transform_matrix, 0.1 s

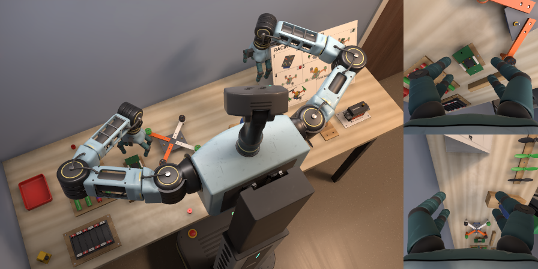R 423 -281 269, 0 0 -100, -100 1 0, 85, tips 19 -51 131, 19 50 131, -19 51 131, -19 -50 131. L 379 255 109, -8 6 -99, -56 -83 0, 68, tips 19 42 131, 19 -42 131, -19 -42 131, -19 41 131. Base. Camera -325 367 1477, 42 -24 -88, -45 -89 3
right matrix: -0.008 -1.000 -0.001 0.423 -1.000 0.008 0.003 -0.281 -0.003 0.001 -1.000 0.269; gripper: 0.085; thumb: 0.019 -0.051 0.131; index: 0.019 0.050 0.131; middle: -0.019 0.051 0.131; ring: -0.019 -0.050 0.131
left matrix: 0.827 -0.556 -0.084 0.379 -0.552 -0.831 0.060 0.255 -0.103 -0.004 -0.995 0.109; gripper: 0.068; thumb: 0.019 0.042 0.131; index: 0.019 -0.042 0.131; middle: -0.019 -0.042 0.131; ring: -0.019 0.041 0.131
base: 0.000 0.000 0.000

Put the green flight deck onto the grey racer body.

right matrix: -0.008 -1.000 -0.002 0.423 -1.000 0.008 0.003 -0.281 -0.003 0.002 -1.000 0.269; index: 0.019 0.051 0.131; middle: -0.019 0.050 0.131; ring: -0.019 -0.051 0.131
left matrix: 0.988 -0.152 -0.026 0.363 -0.152 -0.988 0.006 0.277 -0.027 -0.002 -1.000 0.095; ring: -0.019 0.042 0.131
